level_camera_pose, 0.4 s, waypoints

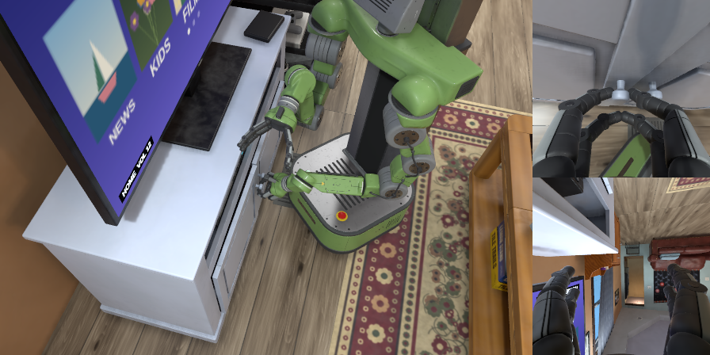R 0 1001 754, -42 34 -84, 90 0 -44, 126, tips 18 -74 147, 18 74 147, -18 74 147, -18 -74 147. L -3 1470 939, -57 74 36, 25 -26 93, 17, tips 18 15 145, 18 -17 146, -18 -5 141, -18 6 142. Camera 1821, 0 83 56, 100 0 0
R500750438458534416590500456126t500500500i500500500m500500500r500500500 L499868485443574536525474593017t500500500i500500500m500500500r500500500

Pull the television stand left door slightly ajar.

R500750439 L507867482444574537527474593003t500491497i500516495m500502500r500498500
